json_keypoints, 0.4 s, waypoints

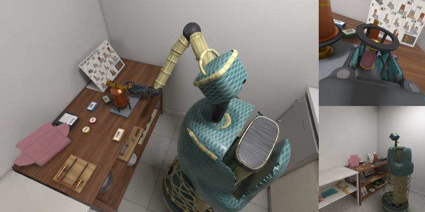R 787 -109 89, 90 30 -30, 32 -95 1, 41. Base. Camera -34 477 1091, 41 -47 -78, -76 -65 -1
{"arm": {"points": [678.4, -145.6, 126.1, 777.1, -80.5, 89.3, 796.5, -138.2, 89.7]}, "base": [0.0, 0.0, 0.000]}

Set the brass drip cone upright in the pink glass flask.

{"arm": {"points": [678.5, -145.8, 124.7, 778.6, -85.5, 87.3, 795.0, -134.0, 87.8]}}
